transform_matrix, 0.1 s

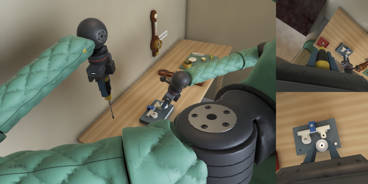R 619 -79 84, 38 17 -91, 41 -91 0, 37. L 507 271 425, 0 0 -100, 71 -70 0, 29. Camera -56 457 848, 69 -38 -61, -55 -83 -10
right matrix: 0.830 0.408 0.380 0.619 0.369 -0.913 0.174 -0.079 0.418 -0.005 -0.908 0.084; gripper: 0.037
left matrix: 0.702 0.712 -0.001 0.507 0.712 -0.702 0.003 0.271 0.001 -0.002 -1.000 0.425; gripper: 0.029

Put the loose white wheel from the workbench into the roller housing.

right matrix: 0.833 0.400 0.382 0.621 0.362 -0.916 0.171 -0.088 0.419 -0.004 -0.908 0.061; gripper: 0.000
left matrix: 0.702 0.712 -0.001 0.508 0.712 -0.702 0.002 0.271 0.001 -0.002 -1.000 0.425; gripper: 0.000
